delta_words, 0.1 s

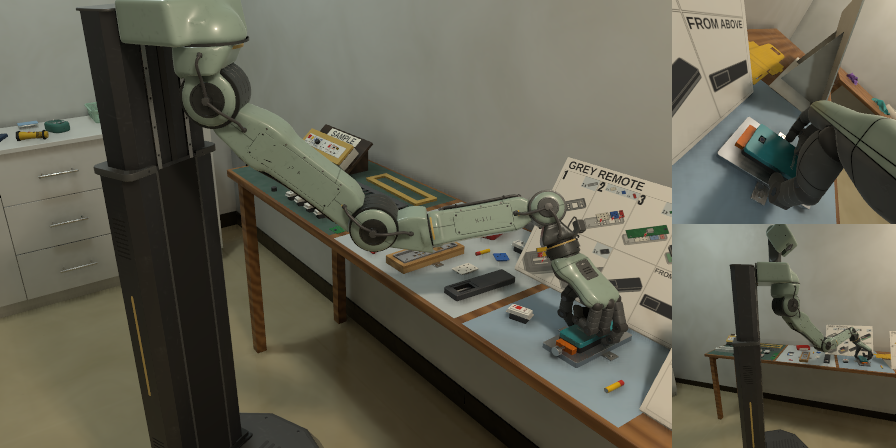R 486 709 1045, 0 100 0, 52 0 -85, 38, tips 19 17 139, 20 96 140, 8 52 90, -14 48 80. Base. Camera 737, -1 40 92, 100 3 0

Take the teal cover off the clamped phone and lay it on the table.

R right 0 tipaway 0 close 4t502504494i502496494m500500500r500500500 B500500500
